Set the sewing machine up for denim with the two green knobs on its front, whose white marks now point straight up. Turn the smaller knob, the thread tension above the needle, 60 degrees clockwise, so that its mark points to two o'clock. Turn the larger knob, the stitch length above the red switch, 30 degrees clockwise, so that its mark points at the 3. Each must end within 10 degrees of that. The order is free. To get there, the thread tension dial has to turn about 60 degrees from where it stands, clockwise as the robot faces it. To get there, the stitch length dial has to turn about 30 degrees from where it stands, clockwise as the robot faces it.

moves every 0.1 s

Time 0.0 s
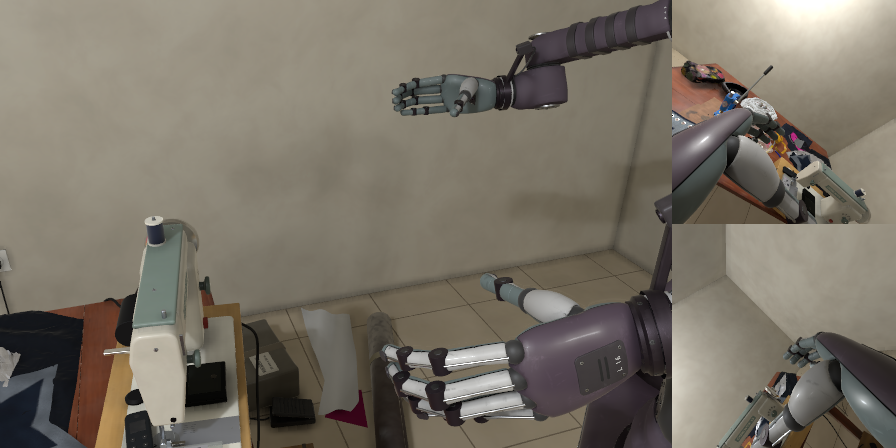C526 R539574528427512433432495573114t515476637i521609641m504609641r487610636l472611618e657534491 L523576362436528571571487569114t515524637i521391641m504391641r487390636l472389618e621541416

R500499499t500501500i500499500m500499500r500499500l500499500 L500500499
R496503496t500511502i500488500m500488500r500488500l501490503
R490510492501501501500t500512502l501489502
R480519485502502501500t500516501i500489500m500488500r500488500l500485501
R472528480503504502500t500514500i500488500m500488500r500488500l500488500
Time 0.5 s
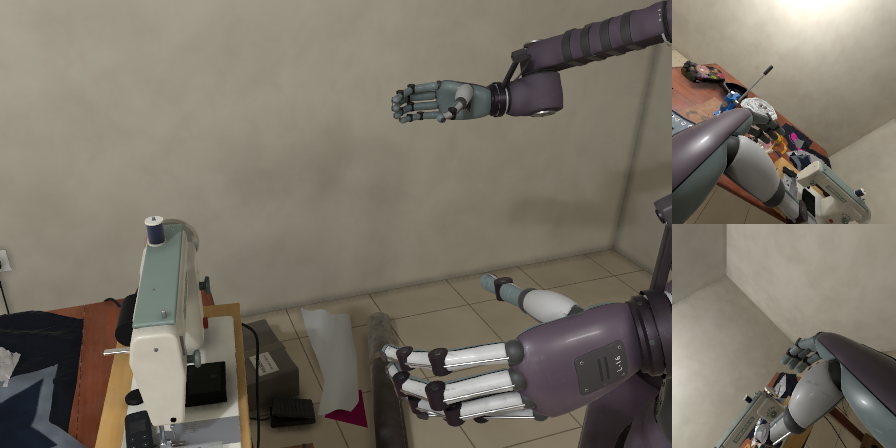C526 R536577525426513434433494574089t515492640i521596641m504596641r488596636l473595621e656534492 L523576362436528571571487569114t515524637i521391641m504391641r487390636l472389618e621541416

R464535475503504503500t500512500i500488500m500488500r500488500l500489500
R458540472503505503500t500512500i500488500m500488500r500488500l500488500
R454543469504505503500t500509500i500488500m500488500r500488500l500490500
R453544469504506503500t500503500i500495500m500495500r500495500l500496500
R453545468504507504500t500501500i500495500m500495500r500495500l500498500
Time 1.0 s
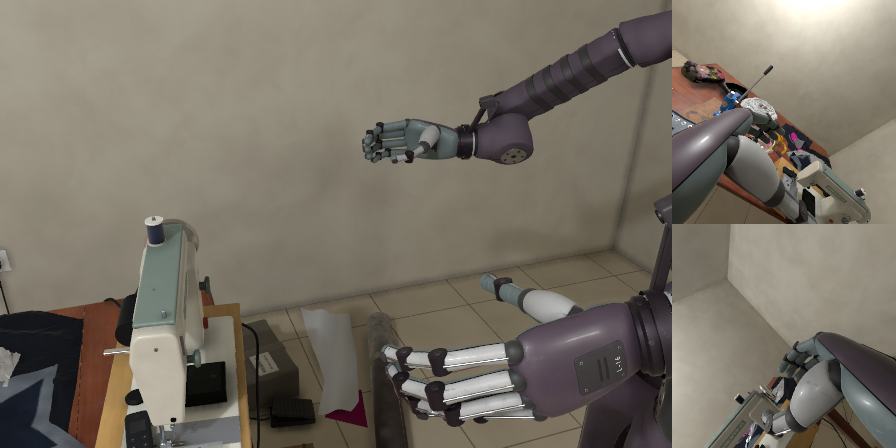C526 R518594514421512440438487578058t515506640i521579641m504579641r488579636l473581621e645537502 L523576362436528571571487569114t515524637i521391641m504391641r487390636l472389618e621541416

R452545468505507504500
R452545468505508504500t500501500
R452544469505508504500i500498500
R452544469505508504500t500508500i500494499m500497499
R451544469506508505500t500503500i500498500m500499500
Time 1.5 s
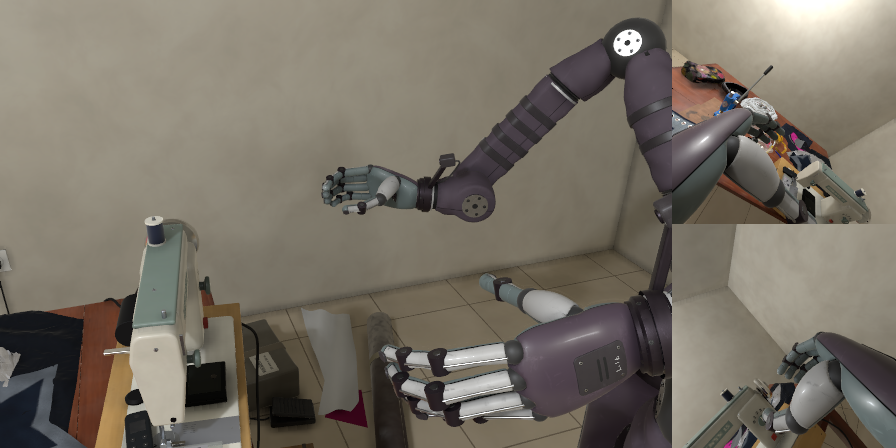C526 R498612502415511448447479582049t515510640i521573640m504575640r488577636l473580621e622547513 L523576362436528571571487569114t515524637i521391641m504391641r487390636l472389618e621541416

R450543468506508505500t499500500i500502500m500501500
R450543468506509506500t500497500
R451541468507510506500t500498500m500501500
R452540469507510506500e435552493
R451538469508511506500e445571508
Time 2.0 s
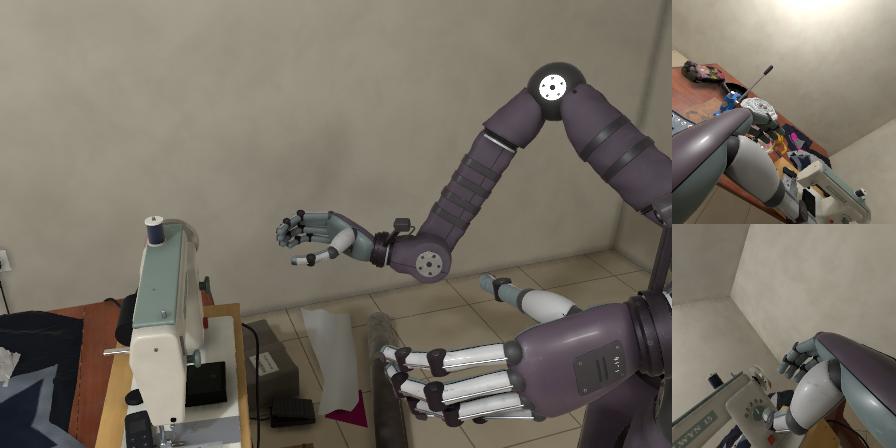C526 R477629490409509460460467585053t515508640i521576641m504576640r488577636l473580621e593565513 L523576362436528571571487569114t515524637i521391641m504391641r487390636l472389618e621541416

R449536469508512508500e452592518
R450532474509514508500e458599515
R456525480509514509500e463587501
R465516485508513508500e471567491
R476509490506510506500e479546488
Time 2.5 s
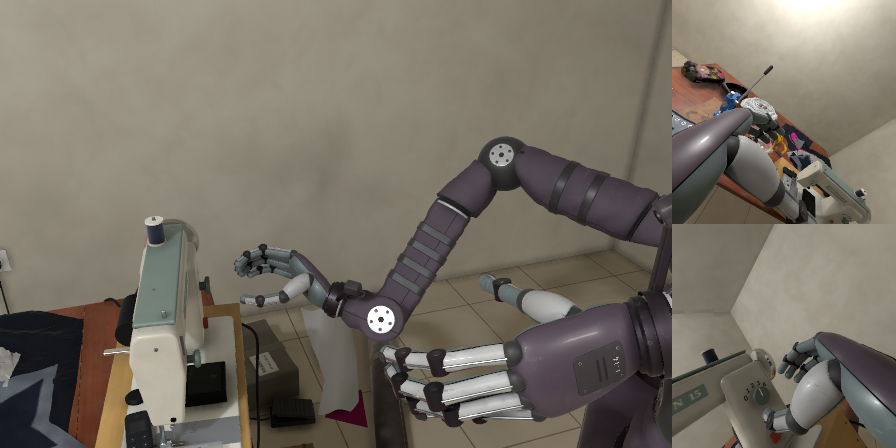C526 R458640481403502478479453586053t515508640i521576641m504576640r488577636l473580621e576599516 L523576362436528571571487569114t515524637i521391641m504391641r487390636l472389618e621541416

R485503494504507504500e487527490
R493501497e493514494
R498499499
R500499499501500501500
R501499500
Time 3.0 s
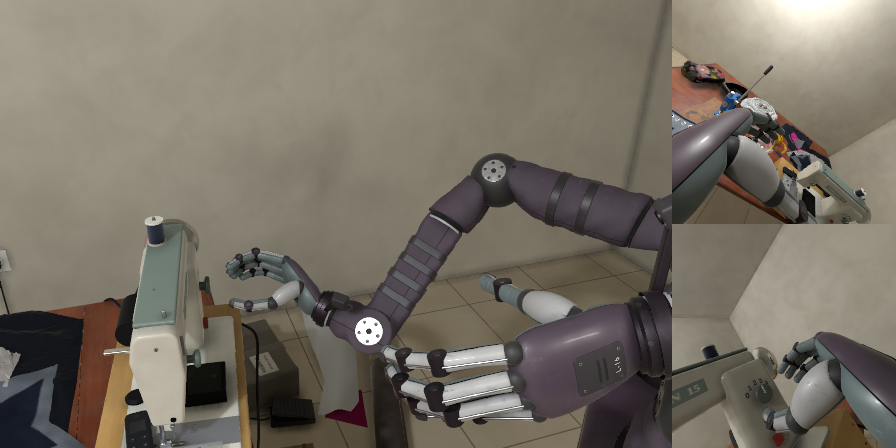C526 R455641480402500482484450585053t515508640i521576641m504576640r488577636l473580621e572606514 L523576362436528571571487569114t515524637i521391641m504391641r487390636l472389618e621540416

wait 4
R502498500
hold
hold
hold
R493497499t500505500i500495500m500495500r500495500l500495500
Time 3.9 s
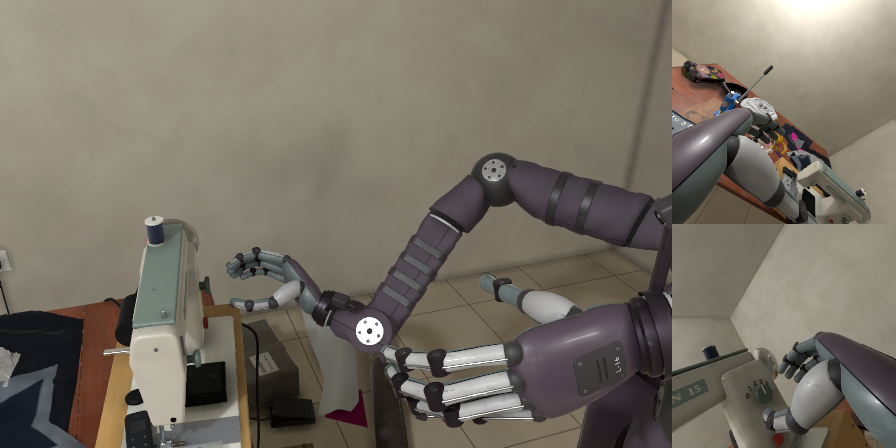C526 R455641480402500482484450585053t515508640i521576641m504576640r488577636l473580621e573606514 L523576362436528571571487569114t515524637i521391641m504391641r487390636l472389618e621540416

R485496498e494508493
R478496496i500495500m500495500r500495500l500495500e492514491
R476497495499501500500i500495500m500495500r500495500l500495500
R479497496i500495500m500495500r500495500l500495500
R484498496t500501500i500495500m500495500r500495500l500495500
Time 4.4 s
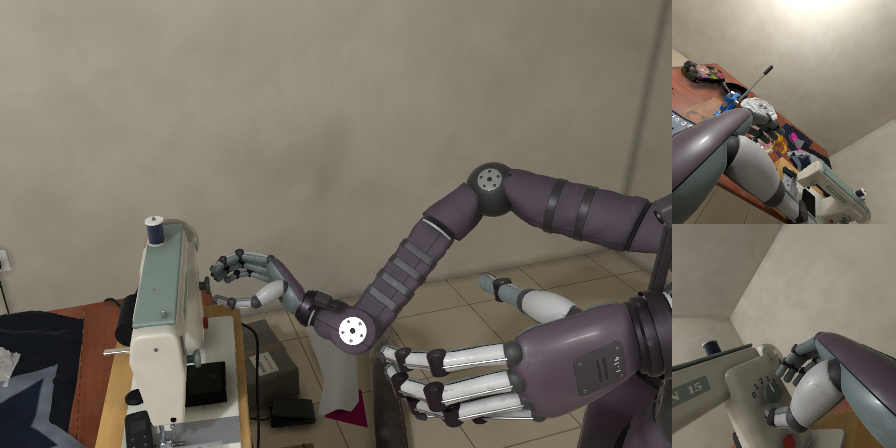C526 R447640479402500482485450585040t515513640i521568641m504568640r488568636l473571621e570610510 L523576362436528571571487569114t515524637i521391641m504391641r487390636l472389618e621541416

R491498499t500504500i500495500m500495500r500495500l500495500
Rt500505500i500495500m500495500r500495500l500495500
Rt500505500i500495500m500495500r500495500l500495500
Rt500505500i500495500m500495500r500495500l500495500
Rt499500500i500499500m500495500r500495500l500495500
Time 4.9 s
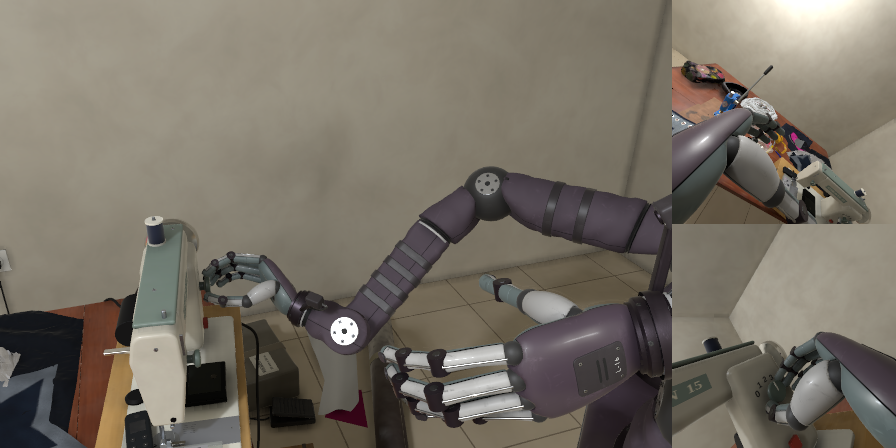C526 R445640479401500483485451586028t515518640i521561641m504560641r488560636l473563621e569611509 L523576362436528571571487569114t515524637i521391641m504391641r487390636l472389618e621541416

Rm500495500r500495500l500495500
Rt500508498i500495498m500499499r500496500l500495500
Rt502521496i499489497m500497498
Rt502526494i499487496m500495497
Rt502524494m500494497
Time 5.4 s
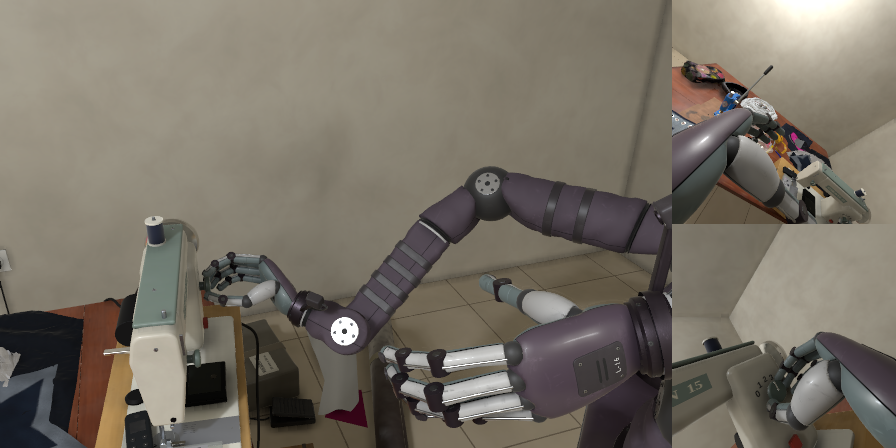C526 R445640479402500483485451586024t515521639i521560641m504559641r488555636l473557621e569611509 L523576362436528571571487569114t515524637i521391641m504391641r487390636l472389618e621541416

R500499500497500500500t502525493i499485494m500493497e502507504
R500499500494500499500t503528492i499483493m501492496e503511506
R500499500490500499500t503530490i498481492m501491496e505516510
R500499500487500498500e506519510
R500499500484500497500t504532490i498480492m500490496r500498500l500498500e507525512
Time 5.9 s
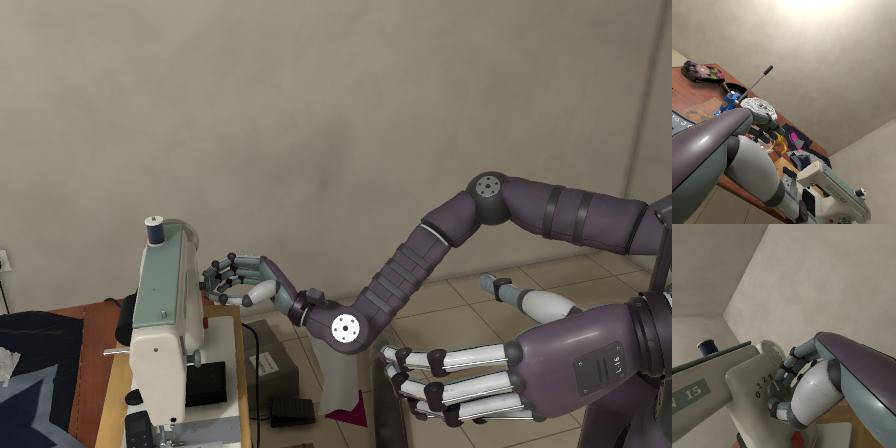C526 R445640479402500483484458590023t514522639i521560641m504559640r488555636l473557621e570615511 L523576362436528571571487569114t515524637i521391641m504391641r487390636l472389618e621541416

R500499500481500497500e509529512
R500499500480500497500e510534511
R500499500479500497500t504528492i498482493m501491497e510536509
R500499500479500496500t504523494i498484495m501493498e510541506
R500499500479500496500t503518496i499487496m501494498e511545503
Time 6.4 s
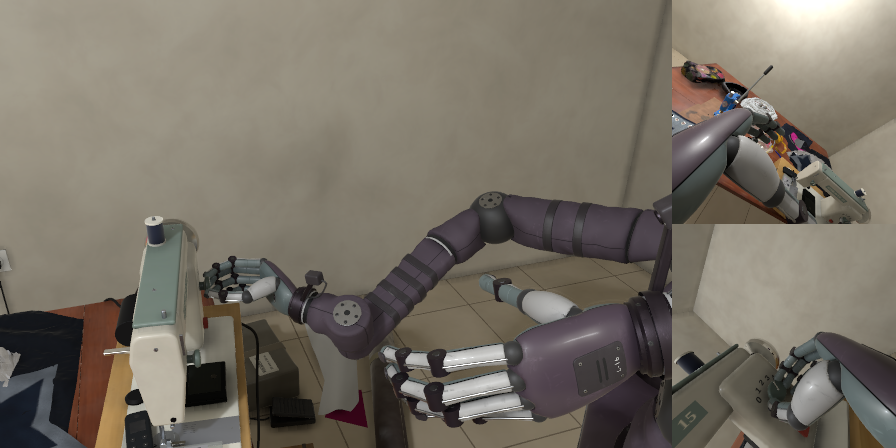C526 R445640479401500483483484597023t514522639i521560641m504558640r488553636l473555621e574627516 L523577362436528571571487569114t515524637i521391641m504391641r487390636l472389618e621541416

R499498500481499497500t503513498i499489497m500495499e509543499
R499498500484499498500e507538496
R500498499489500499500
hold
Rt503515497i499491497m501497499
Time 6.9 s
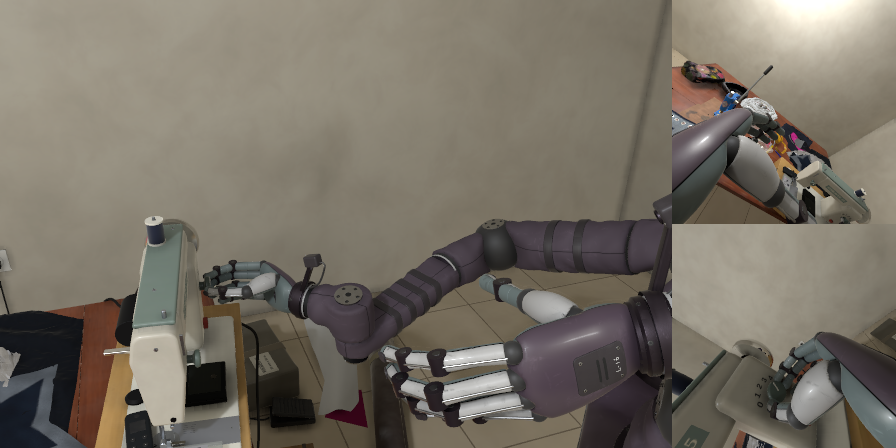C526 R445640479401500483483505598024t514520640i521559641m504558641r488553636l473555621e577640515 L523576362436528571571487569114t515524637i521391641m504391641r487390636l472389618e621541416

hold
hold
R499498499m500496498
Li501500500r500510501l500502501
Li502500500m501500500r501545493l499525508
Li502500500m502500500r502569467l501564497
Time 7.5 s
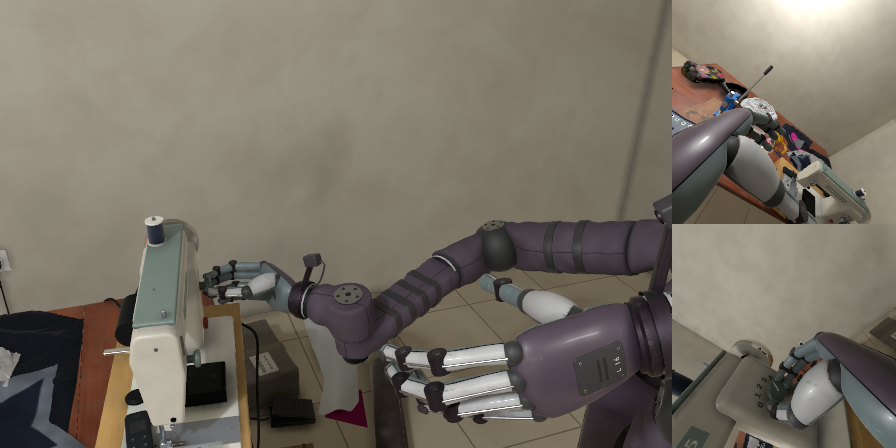C526 R445640479401500483483505598024t514520640i521560641m504558640r488553636l473555621e577641515 L523576362436528571571487569114t515524637i523391641m505391641r488423633l471406625e621541416

Lr503561442l505576462
Li501500500r502530446l506548438
Ll504513453
Rt504514497i499490496 Lr501500489l502498483
Ll501498495
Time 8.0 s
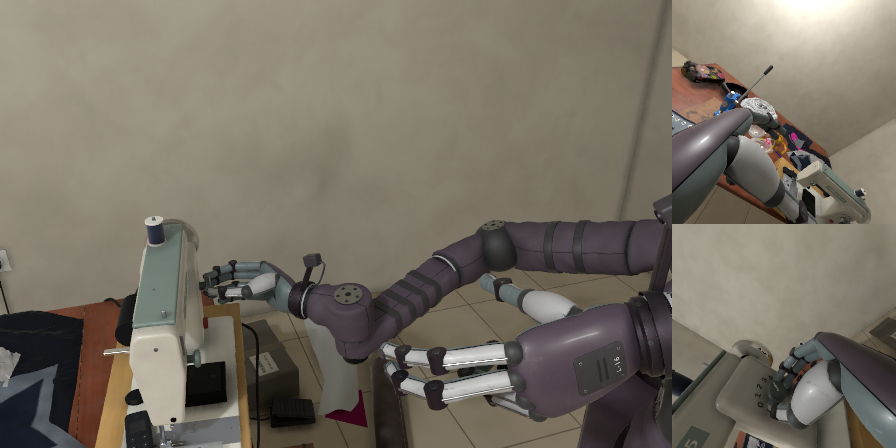C526 R445640479401500483483505598024t514520640i521559641m504558640r488553636l473555621e577641515 L523576362436528571571487569114t515525637i524391641m506391641r491468571l478470566e621541416

R500499499t502507499i499495499m500498500 L496499502501499500500t500490502i500512500m500512500
Rt499500500i500500501m500500501 L488499507503498500500t500489502
R503499500t500498500i500502500m500502500r500502500l500502500 L476499514506495499500t500485502i500511500m500512500
R507499500t500496500i500504500m500504500r500505500l500505500 L466501521509493499500i500511500m500512500e491507518
R514499502t501491500i500511499m500509499r500516500l500515500 L457503529512490499500i500512500m500512500e488511525
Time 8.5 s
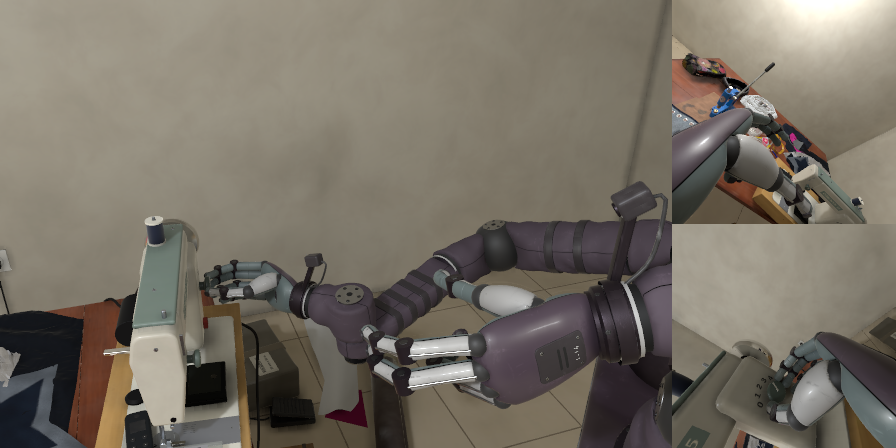C526 R446640479401500483483505598029t514518640i521562642m504560641r488555636l473557621e577641515 L517576365433525570568483571088t515509642i524406641m506407641r491468570l478468563e620542419

R524499504t501481500i500522499m500516500r500523500l500523501 L451507535515488498500t500498498i500512500m500512500e487515529
R534498509i500520499m500521500r500525500l500521501 L449513540517486498500t500495498i500512500m500512500e489519532
R544497515i500512499l500514500e531507530 L450518544519485498500t500491499i500512500m500512500e491523534
R549495523i500503500r500508500l500509499e539505535 L455524545519484498500t500490500i500505500m500505500e493526535
R550493532l500506499 L460529545520484498500t500489500i500505500m500505500e498525530
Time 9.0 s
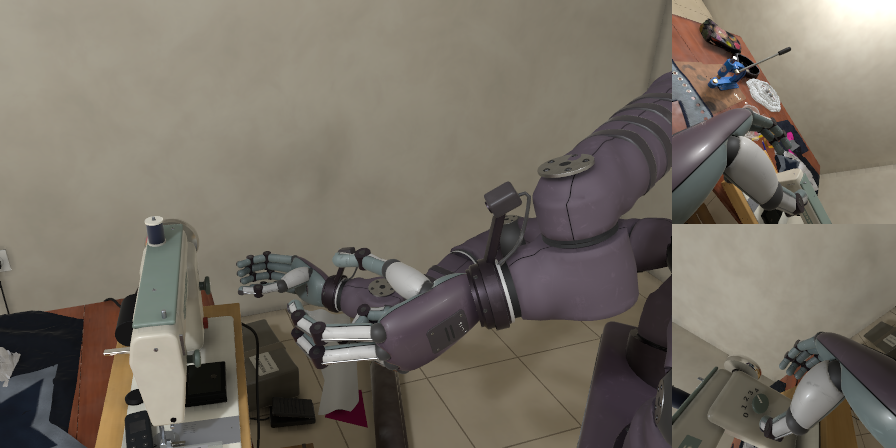C526 R461639485401500483483506598070t515499640i521585641m504584641r487585636l473586621e586643525 L494582382420510559552461576058t515497640i524425641m506425641r491468570l478468563e615549431

R548491540e546482542 L465534544519484497500t500490500e505515516
R545489546e549472543 L469537544520484497500t500499500e507509508
R542488549e549458541 L474539543519484497500t500491499i499508498m500508498r500499497l500499498e505505504
R540489551e552459536 L478541542520484498500t500498500i500501500m501500500r500500499l499500500e500503504
R539488552e553456531 L481542540519484498500t500499500i501500500m501500500e495499500
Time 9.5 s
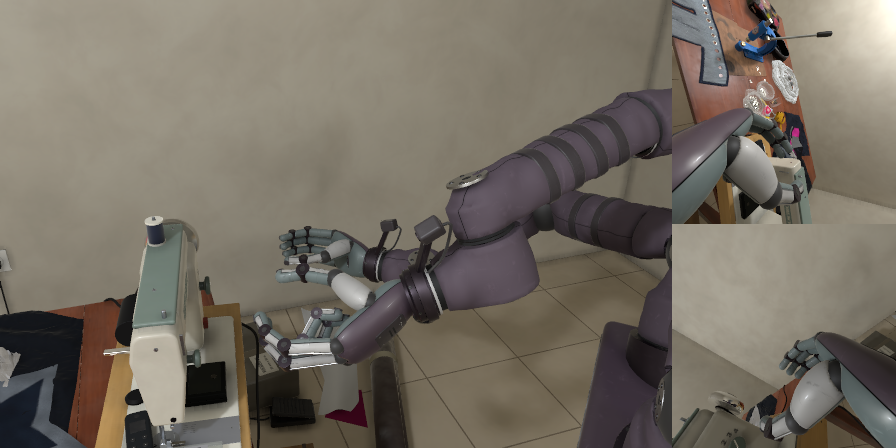C526 R478635504401500483483506598071t515499640i521585641m504584641r487585636l473588621e606632541 L481597399409499542533439572042t515487640i523431640m506430640r491468569l478468562e616554436

R538488552e553452526 L483543538519484498500t500501500i501496501m500496501r500501502l500501501e489493495
R537488551e552452521 L486543536519484497500i500498500r500500501e483490493
R534489549e550456515 L487543534520485497500e478489493
R530490543e544459510 L489542531520485497500e473490494
R525491535e535466506 L489540527520485497500e470492495
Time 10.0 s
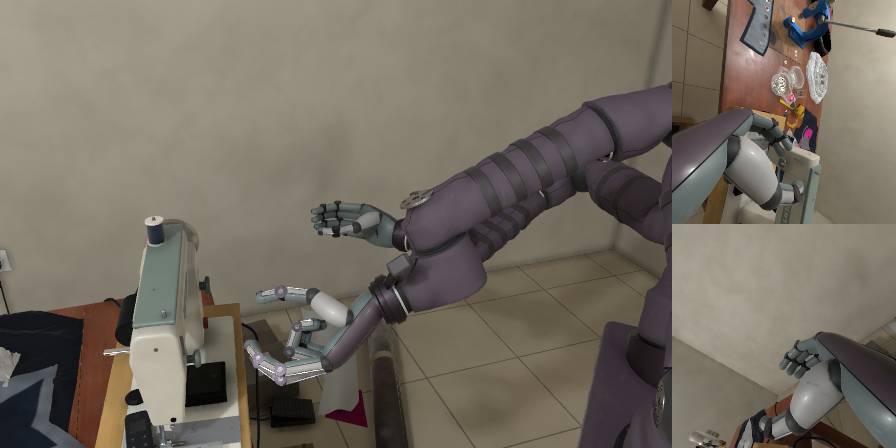C526 R492631524401500483483506598071t515499640i521585641m504584641r487585636l473588621e626614549 L475614412402494519516420558045t515488639i524428640m506428641r491468570l478469563e610552435

R518493523 L489537525519485497500e468494496
R510496512 L488534521519485497500e466495497
R504498504 L487531518520485497500e465496496
L485526514520485497500e464496494
L484520510519486497500
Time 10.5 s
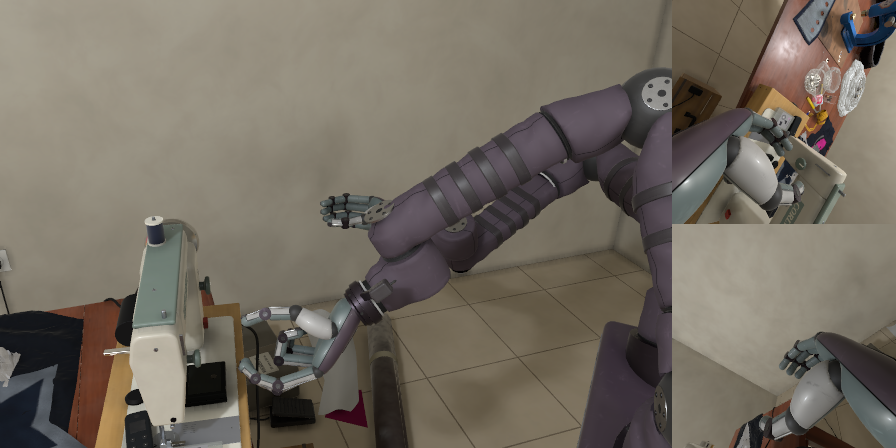C526 R496630529401500483483506598071t515499640i521585641m504584641r487585636l473588621e632608550 L469627420400495496503407536045t515488639i524428640m506428641r491468570l478469563e597551435

L485514506516487497500
L486509503513490498500
L489505501510493499500
L492502500507495499500
hold
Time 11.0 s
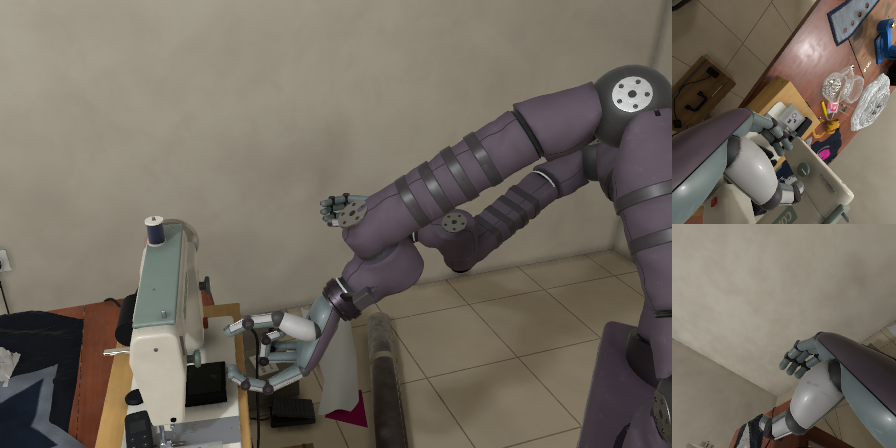C526 R496630529401500483483506598071t515499640i521585641m504584641r487585636l473588621e633608550 L464631421402499483497402521045t515488639i524428640m506428641r491468570l478469563e587549431

hold
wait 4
L501499498
R500499498 L501499497
hold
hold
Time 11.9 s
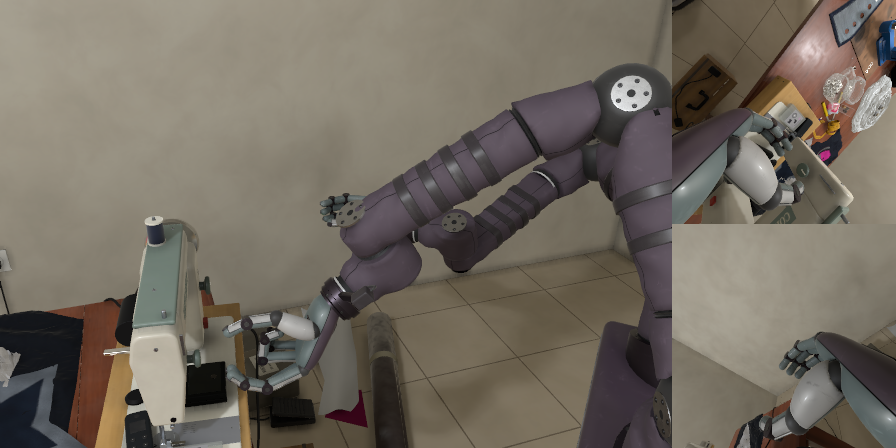C526 R496630529401500483483506598071t515499640i521585641m504584641r487585636l473588621e632608550 L464631420402500482496402520045t515488639i524428640m506428641r491468570l478469563e586548430

hold
L492500497t500495500i500505500m500505500
L483501496
L474501494t500495500i500505500m500505500
L471501494t500496500i500505500m500505500
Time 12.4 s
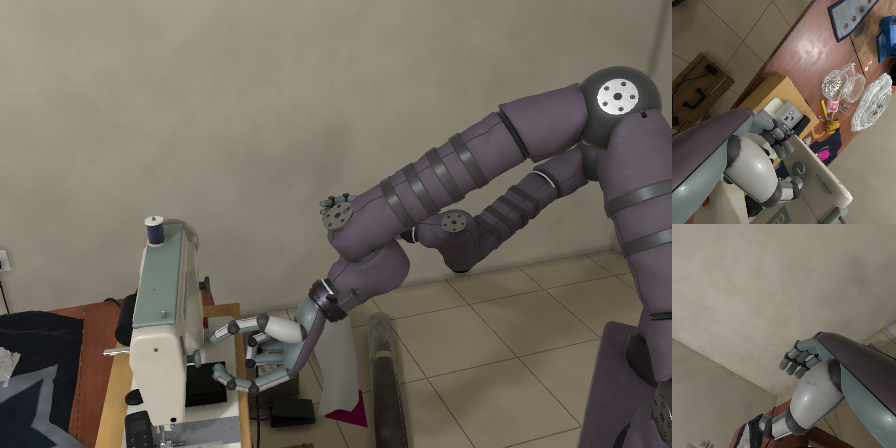C526 R496630528401500483483506598071t515499640i521585641m504584641r487585636l473588621e632608550 L459631419402500482496402521034t516483639i524433640m506433641r491468570l478469563e582549430

L475500494i500505500m500505500
L482499495t499497500i500505500m500505500
L490498497t499496500i500505500m500505500
L496497498t500496500i500505500m500505500
L499497500t500496500i500505500m500505500
